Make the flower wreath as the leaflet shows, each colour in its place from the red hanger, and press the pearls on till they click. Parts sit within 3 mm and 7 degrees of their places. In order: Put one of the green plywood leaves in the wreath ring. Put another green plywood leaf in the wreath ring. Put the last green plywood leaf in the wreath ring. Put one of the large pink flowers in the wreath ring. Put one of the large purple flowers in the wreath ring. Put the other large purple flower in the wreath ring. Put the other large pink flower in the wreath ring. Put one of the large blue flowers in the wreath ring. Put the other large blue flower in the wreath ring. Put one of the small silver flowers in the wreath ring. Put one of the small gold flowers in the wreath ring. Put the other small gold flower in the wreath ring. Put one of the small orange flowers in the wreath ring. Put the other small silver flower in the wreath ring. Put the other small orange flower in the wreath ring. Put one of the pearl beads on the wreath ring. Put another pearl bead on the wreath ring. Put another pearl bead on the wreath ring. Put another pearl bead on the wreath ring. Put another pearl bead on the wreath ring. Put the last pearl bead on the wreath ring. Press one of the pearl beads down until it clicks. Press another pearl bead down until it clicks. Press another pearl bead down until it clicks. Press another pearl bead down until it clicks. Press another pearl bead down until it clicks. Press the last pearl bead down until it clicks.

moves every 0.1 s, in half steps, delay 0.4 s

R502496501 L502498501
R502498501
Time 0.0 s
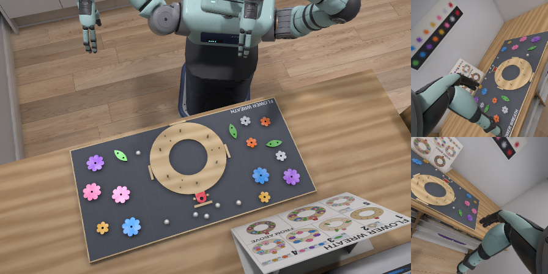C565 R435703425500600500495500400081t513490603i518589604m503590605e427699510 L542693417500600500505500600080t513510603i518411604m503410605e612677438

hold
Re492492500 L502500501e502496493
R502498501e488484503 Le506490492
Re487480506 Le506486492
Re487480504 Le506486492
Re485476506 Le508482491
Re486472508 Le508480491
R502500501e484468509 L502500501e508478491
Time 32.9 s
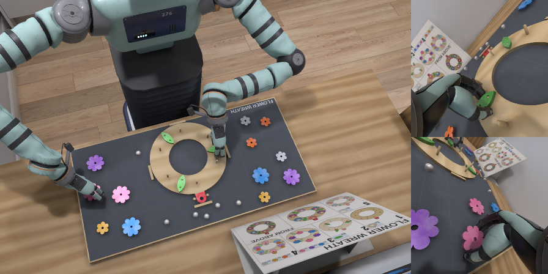C565 R428773326500600500586500449049t513508605i520570605m505570605e365684377 L528770365500600500471500596031t514483605i521439605m505439606e587726425

R501490502 L501490502
R501474502500502500500 L501472502m500501500
R509454508500504500500 L512456499500504500500
R524438520500506500500 L538446489500512500500
R543438535500508500500 L563452480500518500500
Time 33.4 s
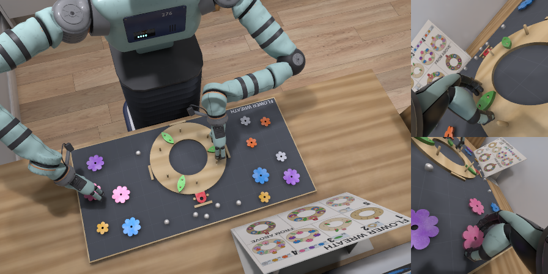C565 R428773326500600500586500449046t513511605i520569606m505570605e365684377 L528770365500600500471500596045t513489604i520433605m505431605e587726425

R565462552500508500500 L585472472500518500500
R578484563500510500500 L598490466500520500500
R581494564500510500500 L602496463498520501500
R581496564499510498500 L602496463498520501500
R581496564501512498500 L602496465498520501500
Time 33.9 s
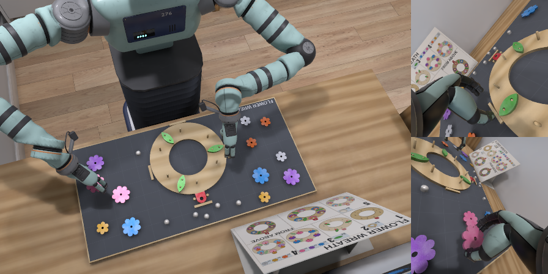C565 R435760331500600500584500445046t513511604i520569605m506569605e364678380 L538759362500600500481500598044t513489604i520432605m505432605e593718428

R579496565501512498500e549528453 L600498465498520501500
R579498565500510500500 L600498465500520500500
R581498566500510500500 L600500465499520498500
R581496564499510498500 L596508464498520499500
R579498565500510500500 L579522471498518499500
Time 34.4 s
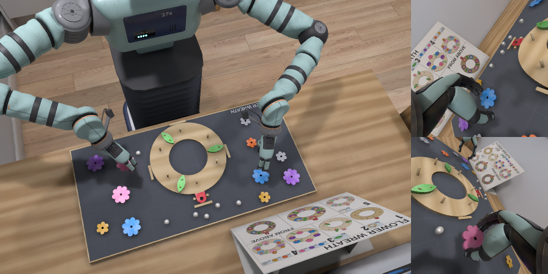C565 R457759349500600500578500437046t513511604i520569605m506569605e370683372 L566759351500600500500500600044t513489604i520432605m505432605e601710439

R579498565500510500500 L548534484499514498500
R579498567500510500500e624528467 L519536495499510498500
R577498565500510500500e629522480 L502520501499506498500
R568502557499510498500e617522494
R547512543499508498500
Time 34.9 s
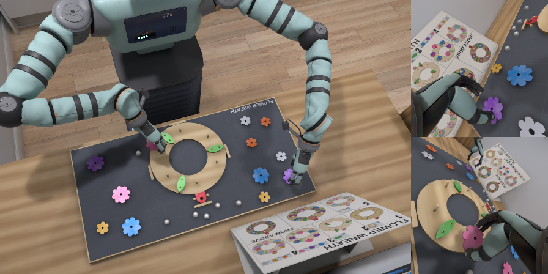C565 R477759364500600500572500430046t513511604i520569605m506569605e392693358 L589762342499600500516500599044t513489604i520432605m505432605e601710438

R526518526
R509510510500502500500
hold
R496498501
hold
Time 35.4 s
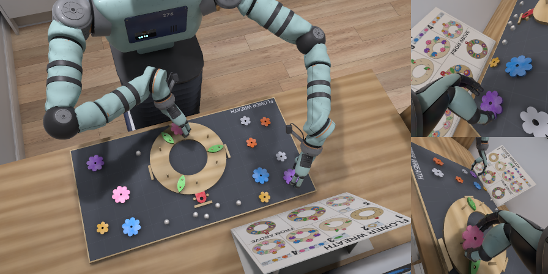C565 R497761381500600500565500424046t513511604i520569605m506569605e423700353 L592767341500600500521500598044t513489604i520432605m505432605e599713436

hold
hold
R494498502 L496496501
R494498500
hold
hold
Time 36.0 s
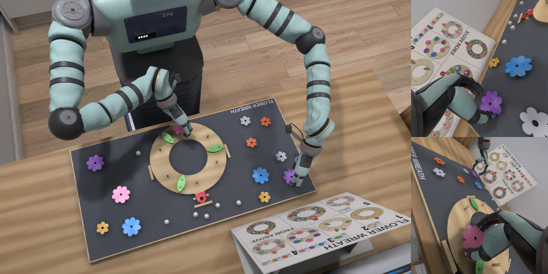C565 R498762381500600500565500424046t513511604i520569605m506569605e426701354 L592767341500600500521500598044t513489604i520432605m505432605e599713436

Lt500502500i500498500m500499500
R497498503500502500500 Lt500507500i500493500m500493500
R495500505 Lt500509500i500491500m500491500
R495504504500502500500
R496508501
R498508501 L496498501
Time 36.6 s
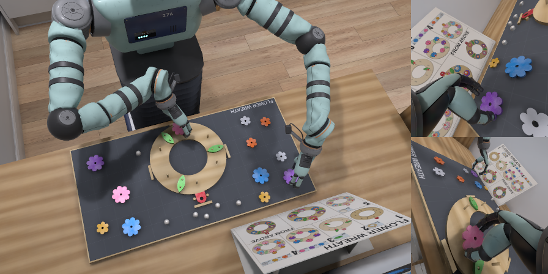C565 R497763381500600500564500423046t513511604i520569605m506569605e425701354 L592767341500600500521500598046t513490604i520431605m505431605e599713436

R499508502 L496502501
R499508502 L496506501
R498508501 L498506501
R498508501 L498506501
R496508501 L497506503
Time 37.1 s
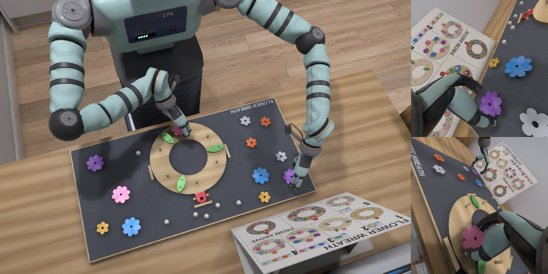C565 R497765381500600500563500423046t513511604i520569605m506569605e425703354 L592768341500600500521500598062t513498604i520423605m505423605e599713436

R496508501 L497506503
R499508502 L498506501
R499508502 L498506501
R496508501 L499506502
R496504501
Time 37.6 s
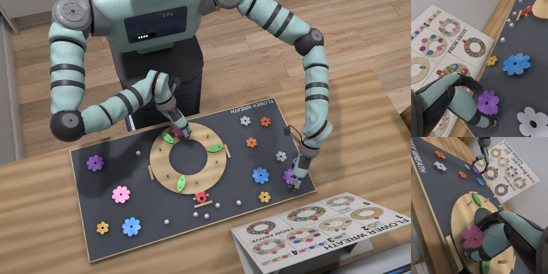C565 R497768381499600500563500423046t513511604i520569605m506569605e425706354 L592770341500600500521500598062t513498604i520423605m505423605e599714436

R499500502 L496498501
hold
hold
Rt501515498i499493500m499493499 Lt500498500i500502500m500502500
Rt500506500i500497500m500497500 Lt500494500i500505500m500505500
